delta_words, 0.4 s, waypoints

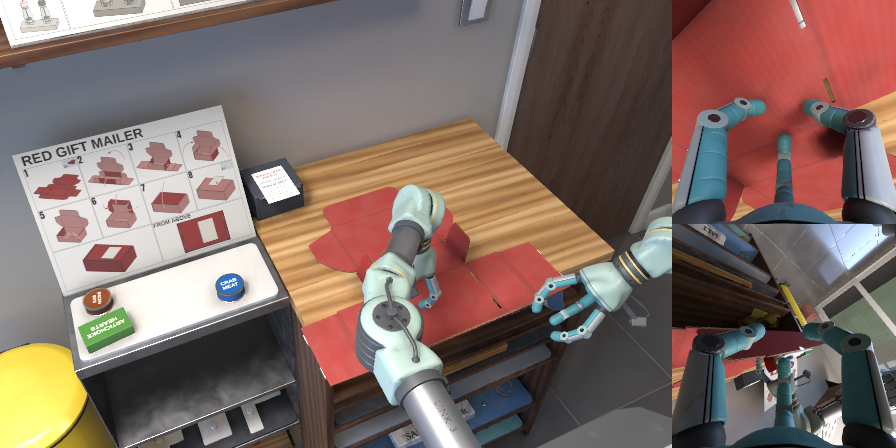R 389 904 686, -69 71 -11, -57 -63 -53, 50, tips 0 -33 147, 29 16 146, -28 17 147. L 140 963 795, 0 100 0, -91 0 -41, 49, tips 0 33 147, 28 -17 146, -28 -16 146. Base. Camera 981, -1 69 72, 100 1 0

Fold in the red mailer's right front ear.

R right 2 down 13 tipnear 5 cw 2 tipleft 4 close 1t500500500i499500501m500500500 L down 12 near 1 tipaway 0 open 9t500500501i508500502m497495501 B500500500
